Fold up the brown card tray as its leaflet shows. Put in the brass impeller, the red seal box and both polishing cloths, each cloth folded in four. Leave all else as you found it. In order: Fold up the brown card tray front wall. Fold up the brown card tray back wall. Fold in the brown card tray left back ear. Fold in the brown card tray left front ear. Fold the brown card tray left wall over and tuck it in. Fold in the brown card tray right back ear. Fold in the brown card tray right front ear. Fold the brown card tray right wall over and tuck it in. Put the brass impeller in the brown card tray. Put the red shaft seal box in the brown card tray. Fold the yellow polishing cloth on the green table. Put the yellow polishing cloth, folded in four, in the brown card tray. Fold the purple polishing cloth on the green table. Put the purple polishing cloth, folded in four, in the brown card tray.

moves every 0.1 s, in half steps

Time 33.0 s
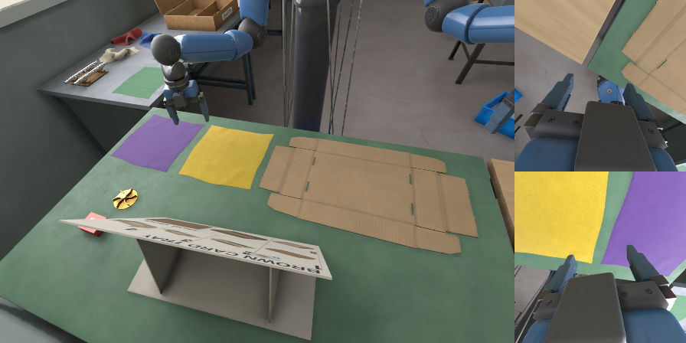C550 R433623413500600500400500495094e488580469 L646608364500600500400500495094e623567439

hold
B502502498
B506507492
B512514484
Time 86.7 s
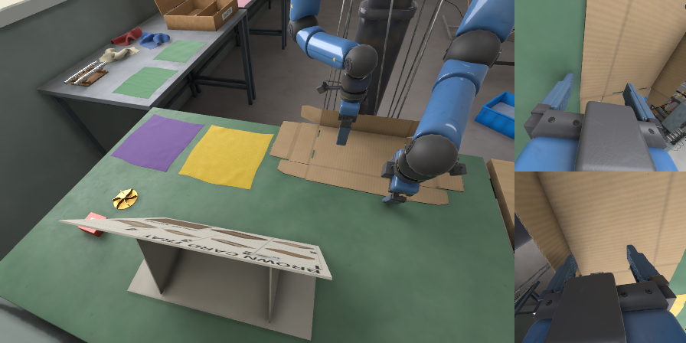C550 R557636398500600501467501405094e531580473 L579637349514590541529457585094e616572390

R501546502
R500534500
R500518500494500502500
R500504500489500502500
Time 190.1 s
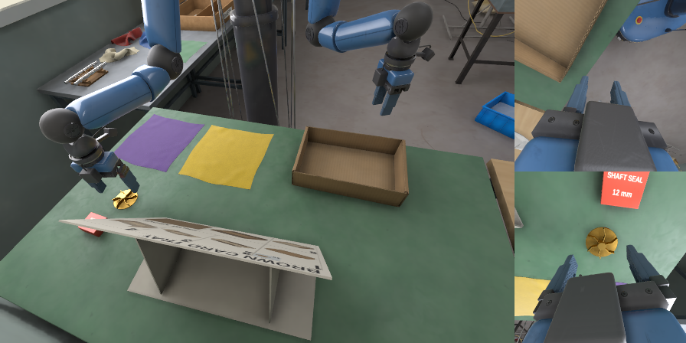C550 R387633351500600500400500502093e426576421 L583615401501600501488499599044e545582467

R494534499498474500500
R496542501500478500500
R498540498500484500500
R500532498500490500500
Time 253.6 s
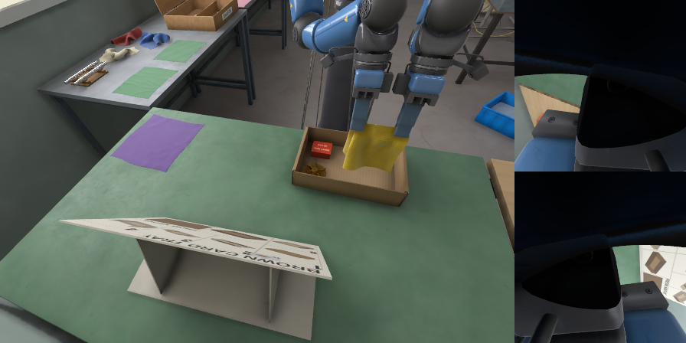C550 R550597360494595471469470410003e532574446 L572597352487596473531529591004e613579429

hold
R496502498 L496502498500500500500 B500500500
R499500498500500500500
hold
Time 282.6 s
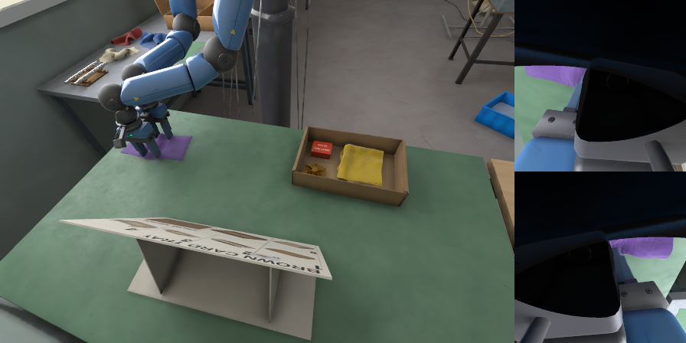C550 R399644419499600497403500523044e426579496 L393643396501600503597500477044e467574421

R500506500
R500508500 L500502500
R500508500501500498490 L500504500500500500490
R500506500501500498490 L500504500500500500490
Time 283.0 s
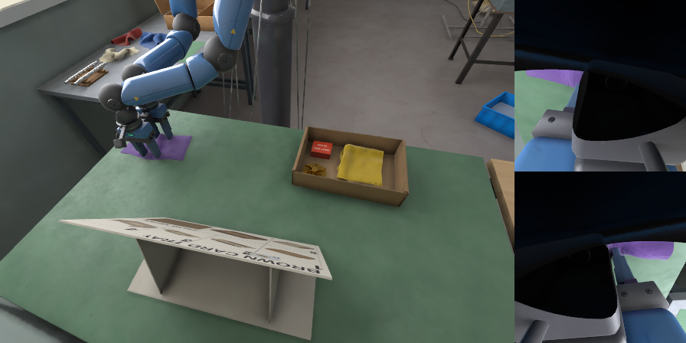C550 R399644419499600497403500523044e426579496 L393643396501600502597500477043e467574421

R500506500500500500490 L500504500500500500490
hold
L500504500500500500503
hold
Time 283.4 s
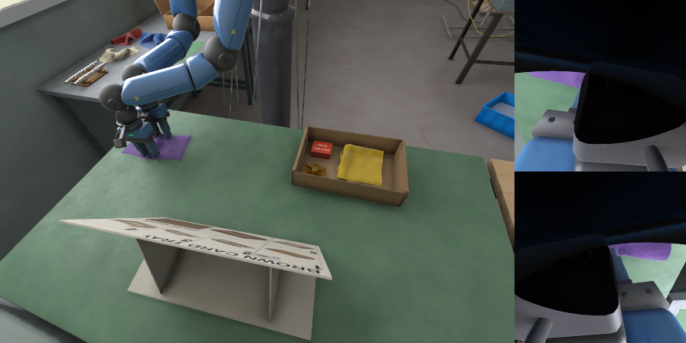C550 R399644419499600496403500523034e426579496 L393644396500600502597500477034e468574421

R500506500501500498494 L500504500501500498494
hold
L500506500500500500490
L501506498500500500490
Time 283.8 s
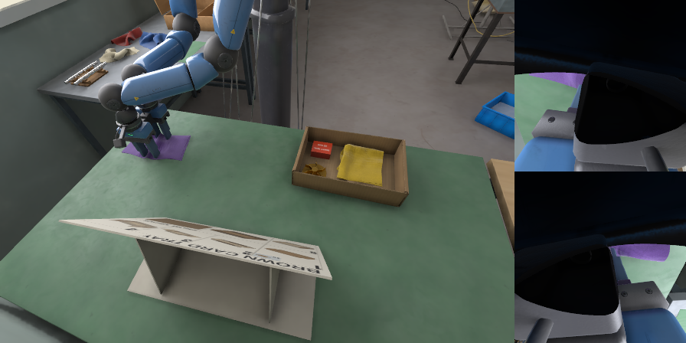C550 R399644419499600497403500523029e426579496 L393644396500600502597500477029e467574421

hold
L502504501500500500503
R500506500502498501492 L502504501500500500494
L500506500503500499490
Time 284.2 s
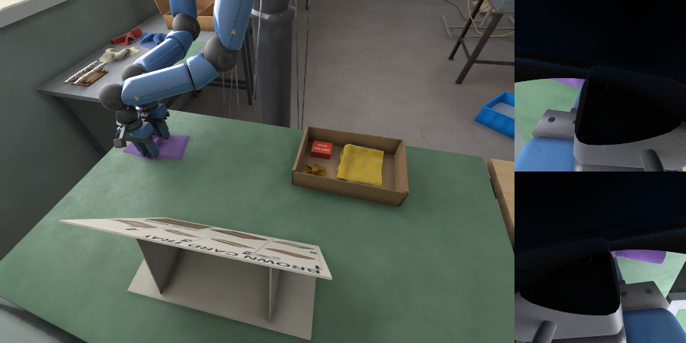C550 R399644419499600497403499522021e426579496 L393644396500600502597500477030e468574422

R502506501501500498500 L501506498503500499490
L503506499500500500490
hold
hold
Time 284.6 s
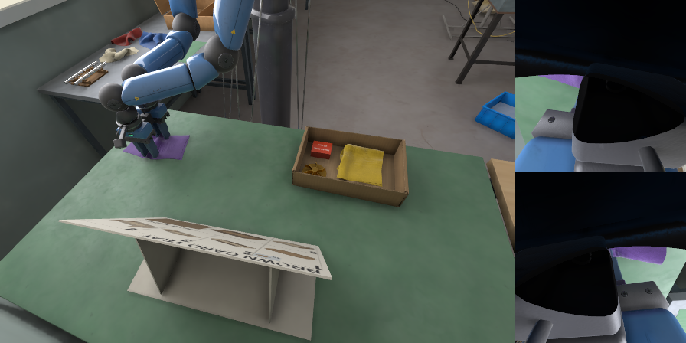C550 R399644419499600497403500523021e426579496 L393644396500600502597500477022e468574421

R501506503500500500503
hold
R500506500501500498493 L500504500501500498494
L500506500
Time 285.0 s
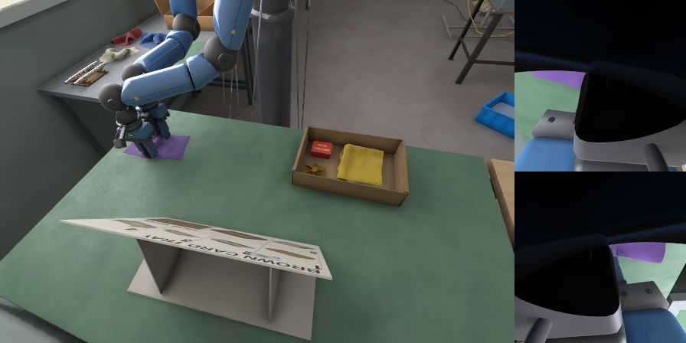C550 R399644419499600496403500523024e426579496 L393644396501600502597500477019e467574421

R499506502502500501490
hold
hold
hold
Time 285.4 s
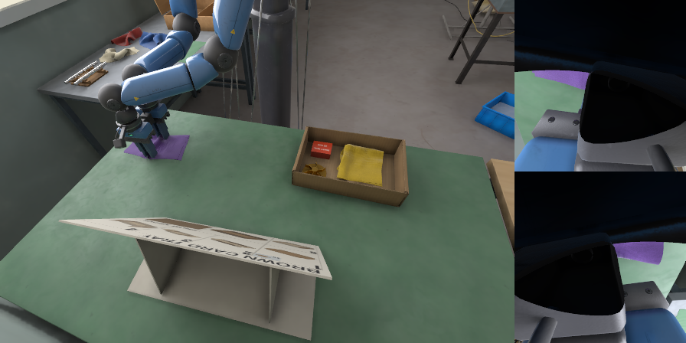C550 R399644419499600497403499523014e426579496 L393644396501600502597500477015e467574421

R499508502501500498493 L502506501500500500493
R499508502501500498493 L502504501500500500493
L503506499501500498495
R500506500
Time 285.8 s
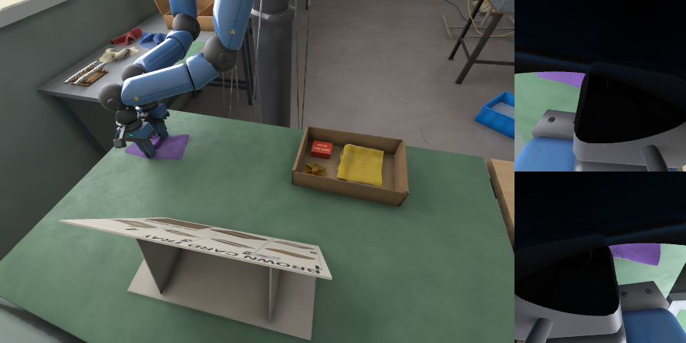C550 R399644419499600496403500523007e426579496 L393644396501600502597500477006e467574421

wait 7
L503508499
hold
L503506499
hold
hold
hold
hold
hold
hold
L503508499
hold
L503506499
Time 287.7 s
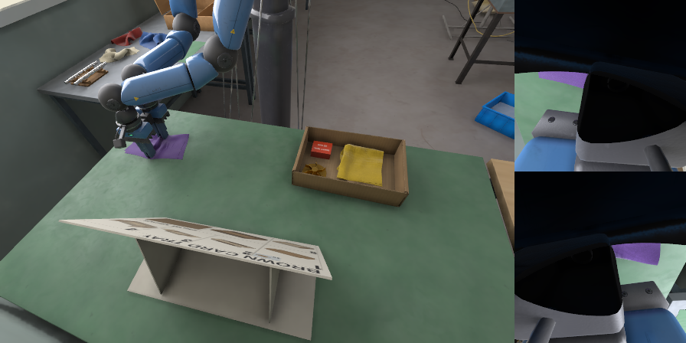C550 R399644419499600497403500523007e426579496 L393644396501600502597500477002e467574421

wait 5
L503508499
hold
L503506499
hold
hold
hold
hold
L503508499
hold
hold
L503506499
hold
hold
hold
hold
L503508499
hold
L503506499
hold
hold
hold
L503508499
hold
L503506499
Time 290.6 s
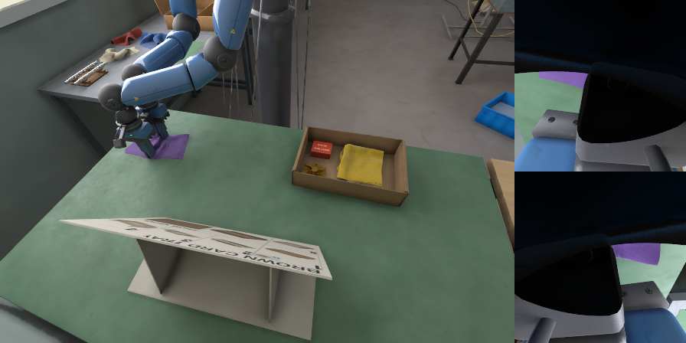C550 R399644419499600497403500523007e426579496 L393644396501600502597500477002e467574421

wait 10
R499504502
hold
hold
hold
L503504499
R500500500 L503500499
R500494500 L503496499
R500486500 L501486498
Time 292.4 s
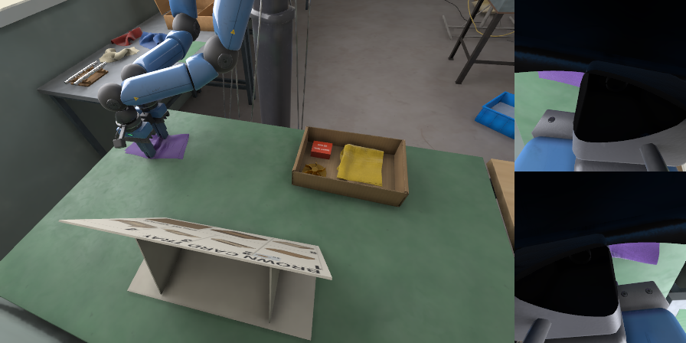C550 R399643419499600497403500523006e426579496 L393643396501600503597500477002e468574421

R499478502500500500495 L500478500
R501476503 L500476500
R502476501 L500476500
R500478500 L500478500
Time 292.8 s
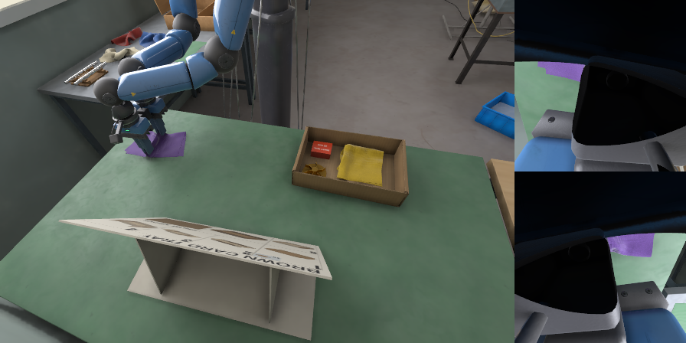C550 R399638420499600497403500523003e426579497 L393638396501600503597500477002e468574421

R500482500 L500484500
R500490500 L500490500
R500494500 L500494500
hold
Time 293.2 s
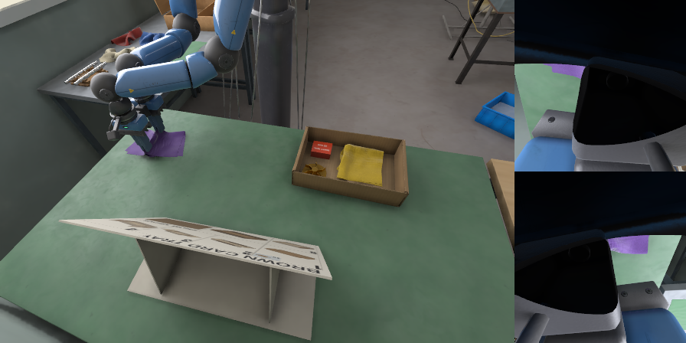C550 R399636419499600497403500523003e426579497 L393636396501600503597499477002e468574422

hold
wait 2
L500500500499500502516
hold
hold
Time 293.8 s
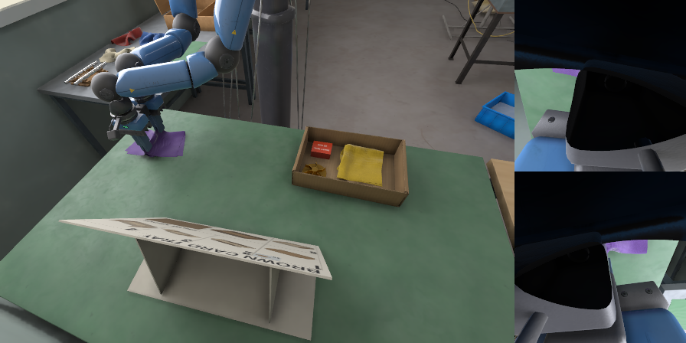C550 R399636419499600497403500523003e426579497 L393636396501600502597500477002e468574422

hold
hold
hold
L500498500500500500516
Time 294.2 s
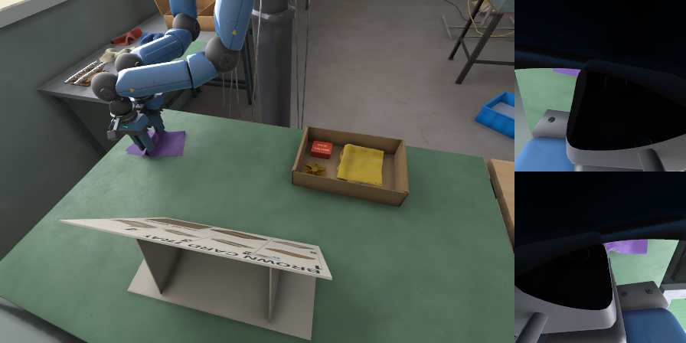C550 R399636419499600497403500523003e426579497 L393636396500600502597500477018e468574422

hold
hold
L500500500
L500500500500500500518
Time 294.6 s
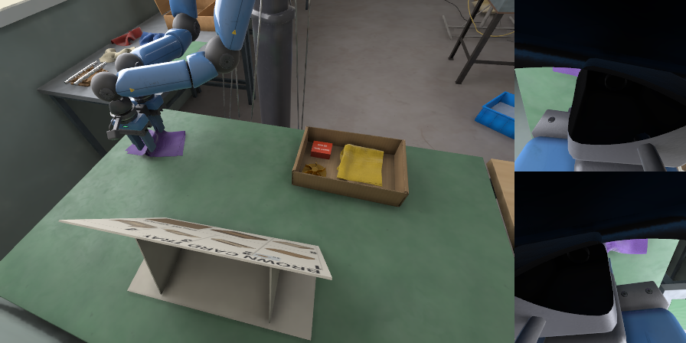C550 R399636419499600497403500523003e426579497 L393635396500600502597500477034e468574422

hold
hold
hold
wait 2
R500502500 L500506500
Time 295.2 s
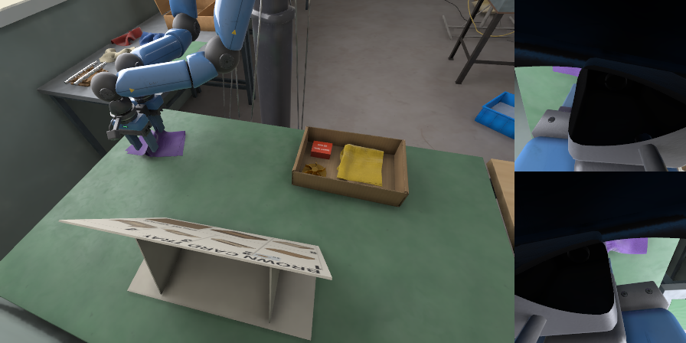C550 R399636419499600497403500523003e426579497 L393635396500600502597500477052e468574422

R500504500 L502512501
R500506500 L502518501
R500506500 L502522501
R500506500 L500522500
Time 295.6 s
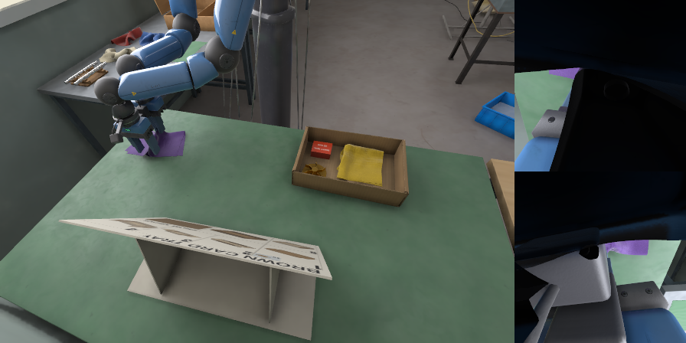C550 R399637419499600497403500523003e426579497 L394639396501600502597500477052e468574422

R500506500 L500520500
R500506500 L500516500
R500504500 L502512501
hold
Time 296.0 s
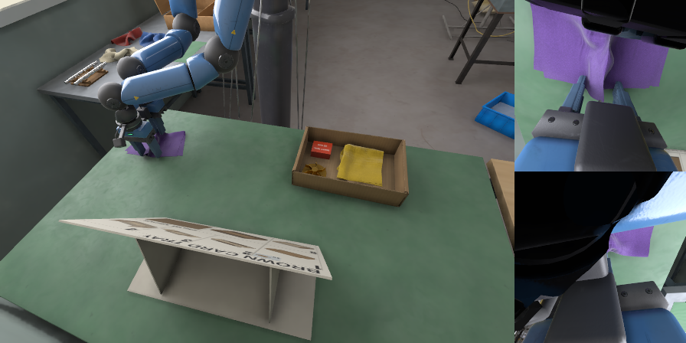C550 R398638419499600497403500523003e426579497 L394643396500600502597500477052e468574422

R502500501
hold
hold
R500500500 L500500500
L500504500
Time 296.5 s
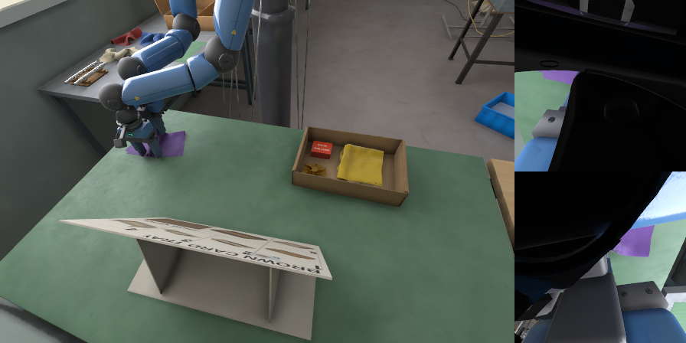C550 R399638419499600497403500523003e426579497 L394643396500600502597500477052e468574422

L500506500
L500506500
L500508500500500500490
L500508500500500500490
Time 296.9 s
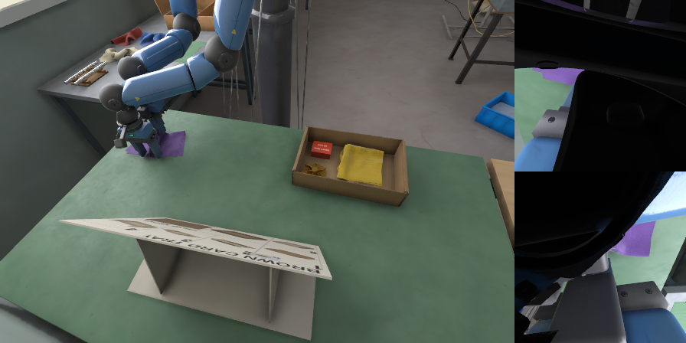C550 R399638420499600497403500523003e426579497 L394644396500600502597500477052e468574421

L500508500501500498490
L500506500
hold
L503508499
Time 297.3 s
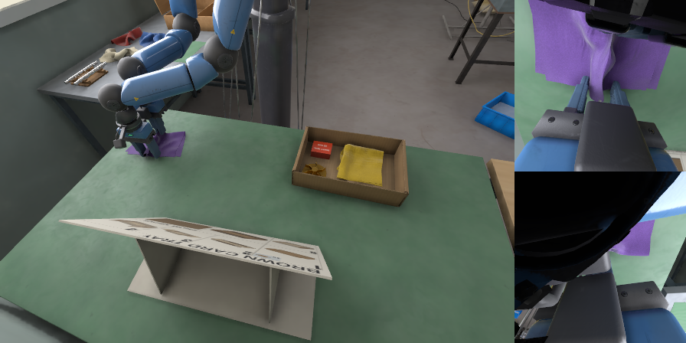C550 R399638420499600497403500523003e426579497 L393644396501600503597500477042e467574421

L503508499500500500494
hold
hold
hold
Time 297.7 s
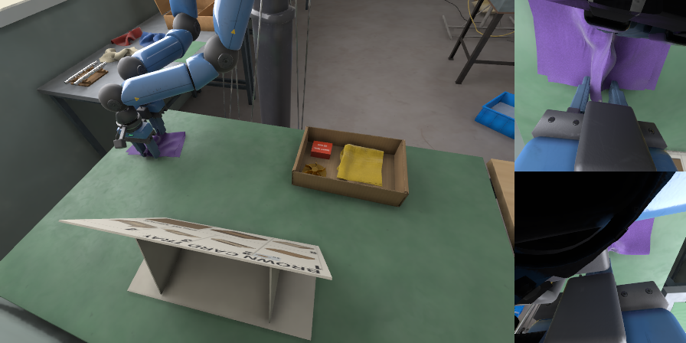C550 R399638420499600497403500523003e426579497 L393644396500600503597500477037e468574421

L502508501500500500492
hold
L504508500501500498492
hold
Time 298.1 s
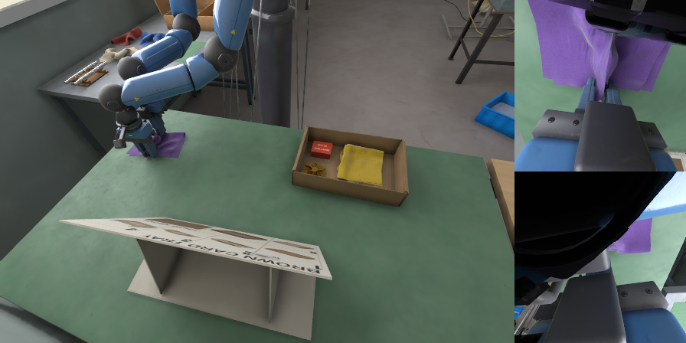C550 R399638420499600497403500523003e426579497 L393644396500600503597501477022e468574421

L504508500501500498493
hold
L504508502498500499492
L504508502498500499492
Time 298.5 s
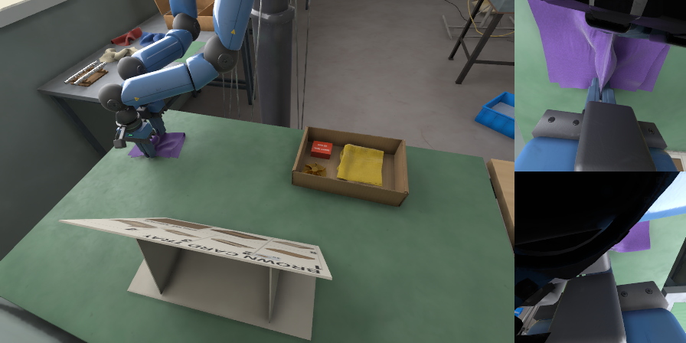C550 R399638419499600497403500523003e426579497 L393644396500600502597501477007e468574421

hold
hold
hold
hold
hold
L504506500
hold
L504508500
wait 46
L500500500500500500500
hold
hold
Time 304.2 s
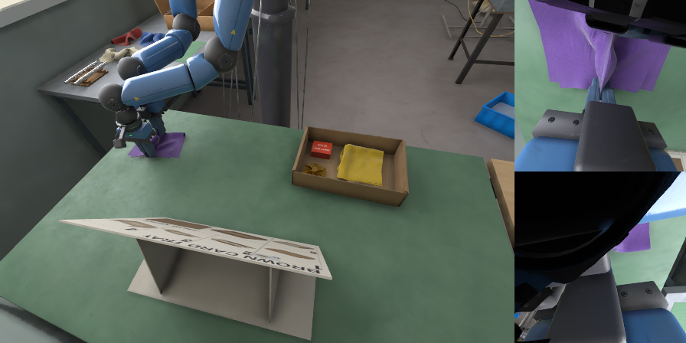C550 R399638419499600497403500523003e426579497 L393643396500600502597501477007e468574421

hold
hold
L500500500
hold
hold
hold
L500500500500500500509
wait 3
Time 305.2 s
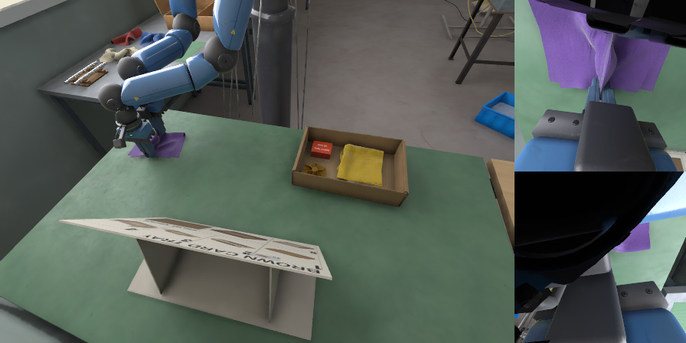C550 R399638419499600497403500523003e426579497 L393643396500600502597501477013e468574421

hold
hold
L500500500500500500509
hold
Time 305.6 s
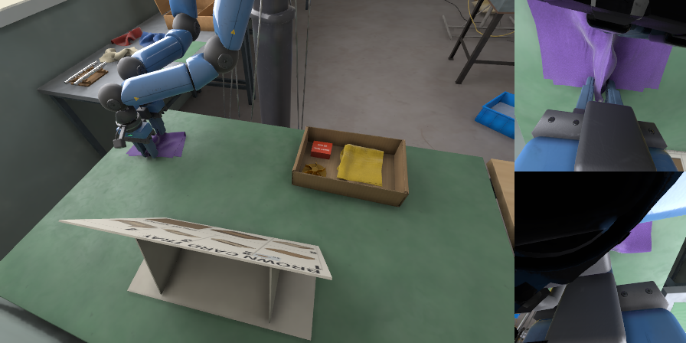C550 R399638419499600497403500523003e426579497 L393643396500600502597501477025e468574421

L500500500500500500509
hold
L500500500500500500509
hold
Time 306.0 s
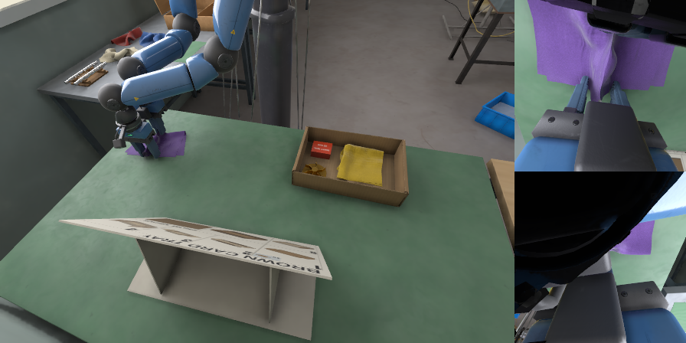C550 R399638419499600497403500523003e426579497 L393643396500600502597500477043e468574421

L502500501500500500509
hold
L500500500500500500509
hold
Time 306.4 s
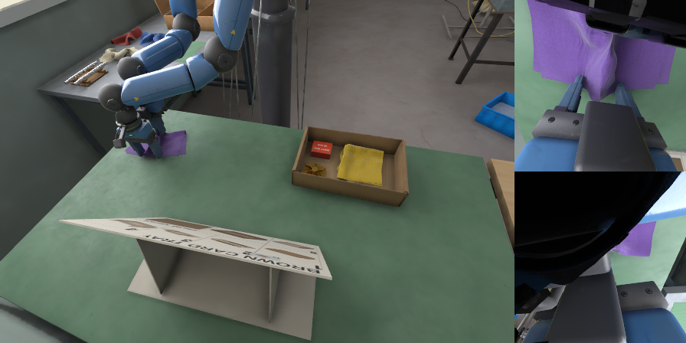C550 R399638419499600497403500523003e426579497 L393643396500600502597500477061e468574421

L500500500500500500509
hold
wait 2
R500500500497500501500 L502500501
R500502500495498502500 L504498502501498498490
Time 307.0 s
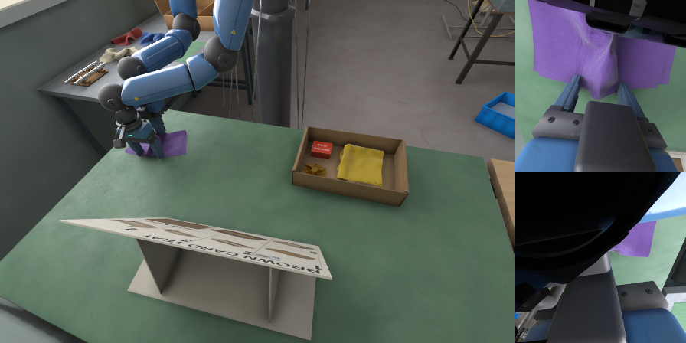C550 R399638419499600496403500523003e426579497 L393643396500600502597500477070e468574421

R501502503493498501500 L505490502499498497490
R500502500490498502500 L504484502498498499490
R500502500489498504500 L505486504500498500488
R500502500490498502500 L504490506500498500484
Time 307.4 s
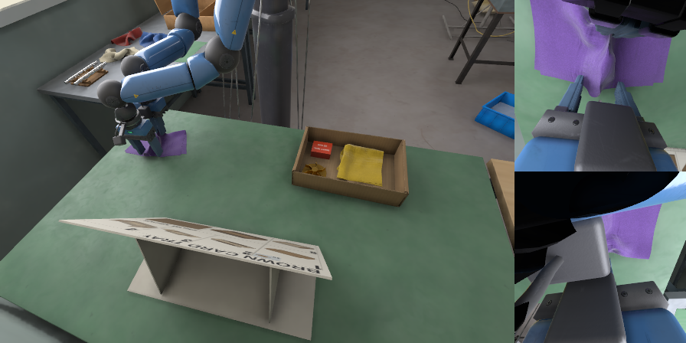C550 R399639420497599490402500521003e427580501 L394641397501600502598499479060e469574422

R500502500490496502500 L503496508497496501500
R500502500493498501500 L503500508
R500502500496498500500 L504506506500498500500
R500500500 L505510504
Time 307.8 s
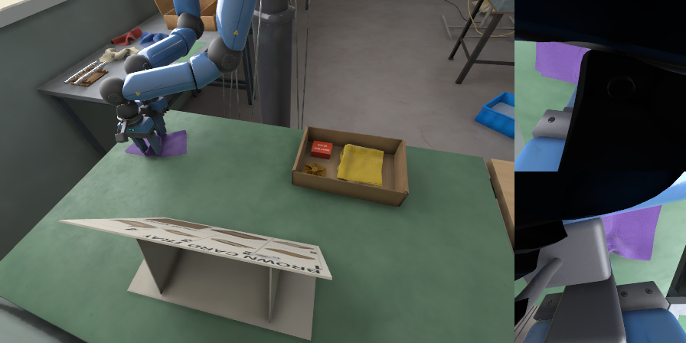C550 R399639419497599484402500519003e428581504 L395641398501600501598500481044e470575423

L504512502
L500512500
L500512500
L500510500
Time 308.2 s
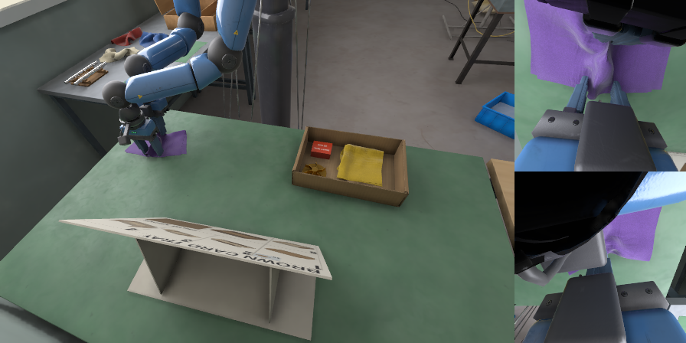C550 R399639419497599484402500519003e428581504 L395644398501600501598500481044e470575423

hold
hold
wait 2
L502508501
L502508501500500500490
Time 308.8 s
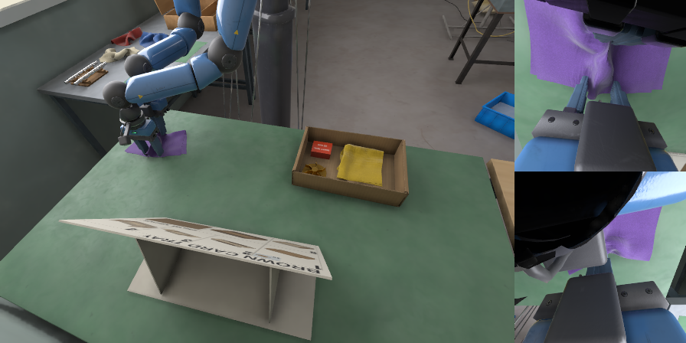C550 R399639420497599484402500519003e428581504 L395644398500600501598500481044e470575423

L500508500500500500490
L500508500501500498490
hold
L502508501
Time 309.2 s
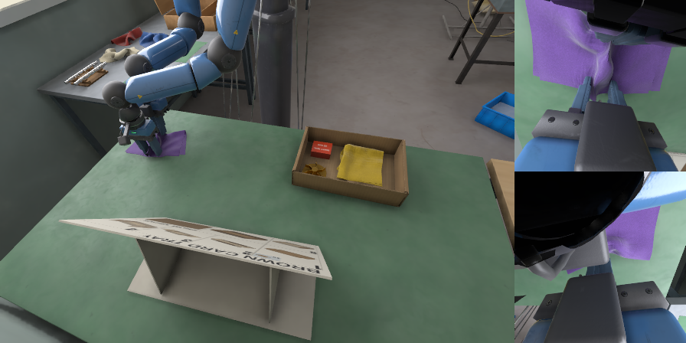C550 R399639420497599484402500519003e428581504 L395644398501600501598500481034e470575423

L502508501500500500503
L502508501500500500494
L502508501501500498490
L502508501501500498490
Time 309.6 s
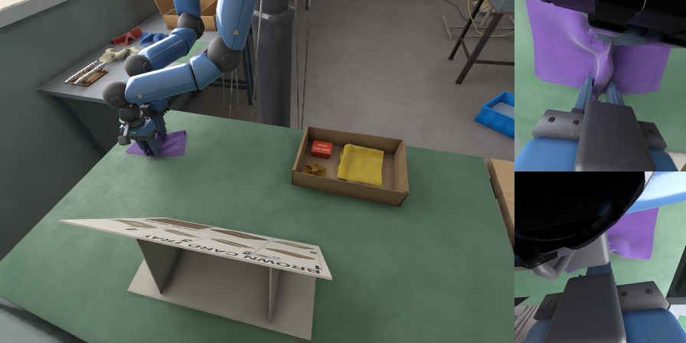C550 R399639420497599484402500519003e428581504 L395644398501600501598500481027e470575423

hold
L504508500500500500503
L504510500
L502510501501500498490
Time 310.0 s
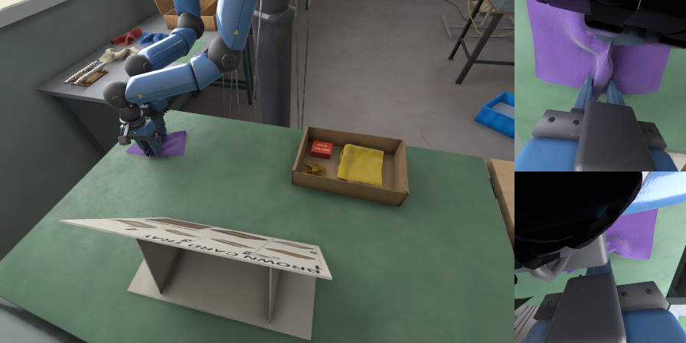C550 R399639420497599484402500519003e428581504 L395644398500600501598500481030e470575423

L502508501501500498490
L502510501501500498490
hold
L504510500500500500494
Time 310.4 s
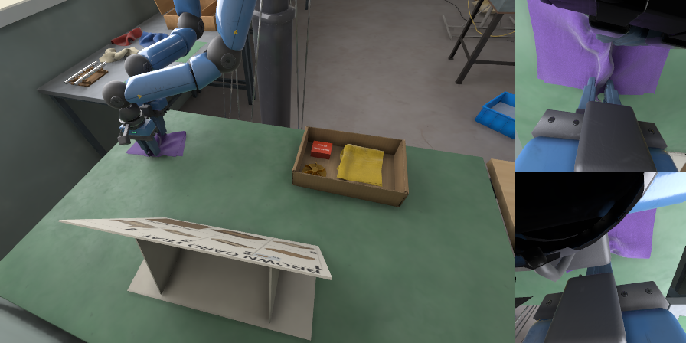C550 R399639420497599484402500519003e428581504 L395644398500600501598500481020e470575423

hold
hold
hold
hold
hold
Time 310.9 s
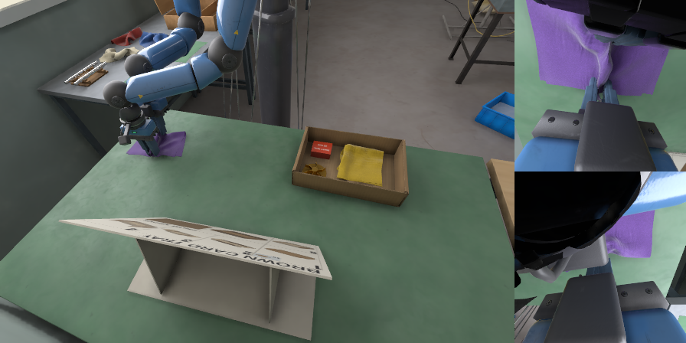C550 R399639420497599484402500519003e428581504 L395644398500600501598500481015e470575423

L502510501501500498493
L502510501501500498493
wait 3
L504508500
hold
L504510500
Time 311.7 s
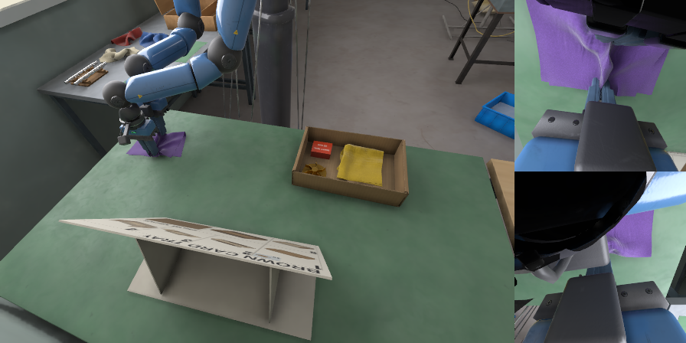C550 R399639420497599484402500519003e428581504 L395644398500600501598500481007e470575423

hold
hold
hold
hold
hold
hold
hold
hold
hold
hold
L504512500
hold
L504510500
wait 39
L504508500
L504506500
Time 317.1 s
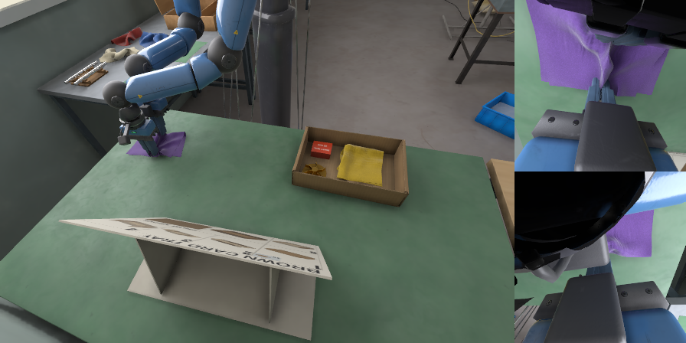C550 R399639420497599484402500519003e428581504 L395644398500600501598500481007e470575423

L504500500503498499500
R500496500 L504494500
R500492500503500499500 L502486501503500497500
R502488501504500500500 L500478500505500498500
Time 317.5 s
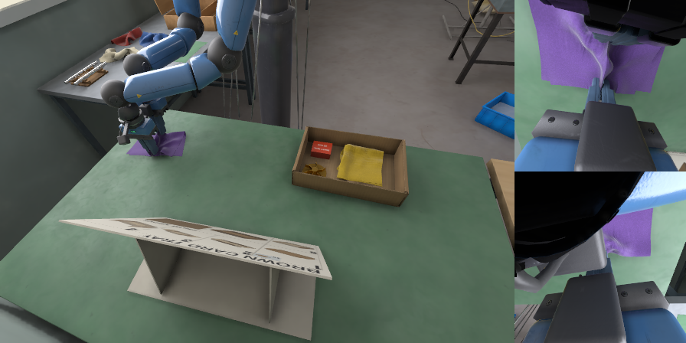C550 R399638419497599485402500519003e428581503 L395641398501600503598499482006e470575423

R500484500505500498500 L498474499504500500500
R500482500507500499500 L500472500505500498500
R500480500507500499500 L500472500507500499500
R500480500 L500472500
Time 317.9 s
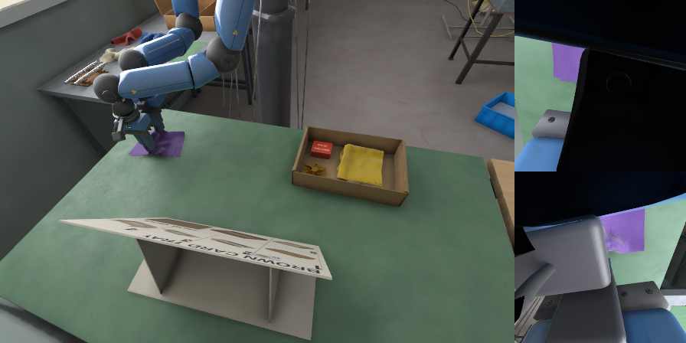C550 R399634419498599490402500519003e427580501 L395636398502600507598500482006e469575422

R500482500503500499500 L500478500503500499500
R501486503503500499500 L500482500503500499500
R501490503 L500488500
R500494500 L500494500
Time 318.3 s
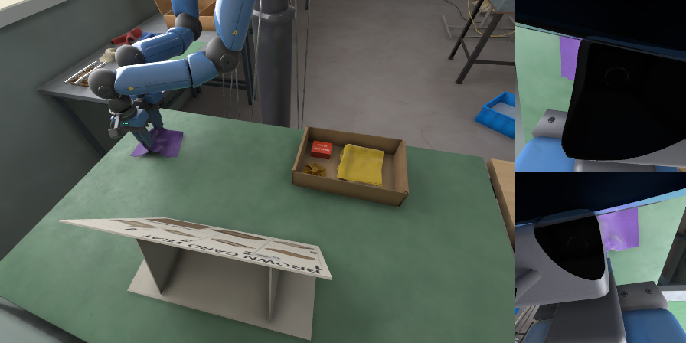C550 R399631420498600491402500519003e427580500 L395632398502600509598500482006e469574421

hold
hold
hold
hold
hold
R502500501
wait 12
L499496502
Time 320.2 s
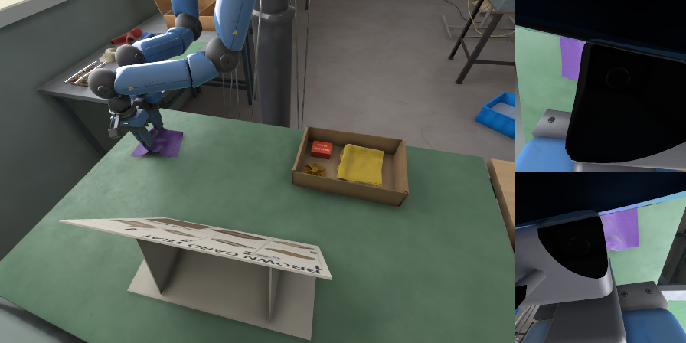C550 R399631420499600491402500519003e427580500 L395632398502600509598500482006e469574421

R499490502 L500488500
R499476502 L500478500
R502464501 L500466500
R502456501 L500456500
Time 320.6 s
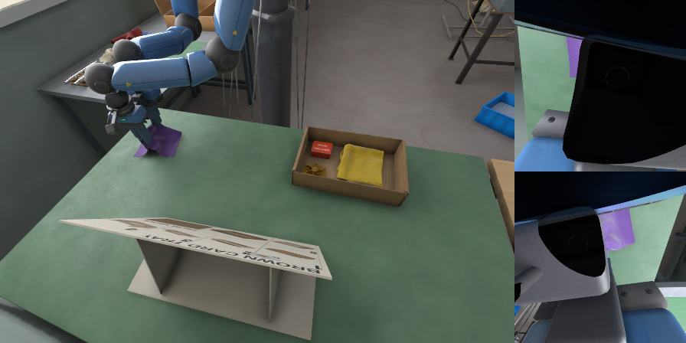C550 R399627420499600491402500519003e427580500 L395628398502600509598500482006e469574421

R500448500501498503500 L500448500501500503500
R498444499502498505500 L502442501503498503500
R499448497501496507500 L504448500502494505500
R499458497501492507500 L503460497501492507500
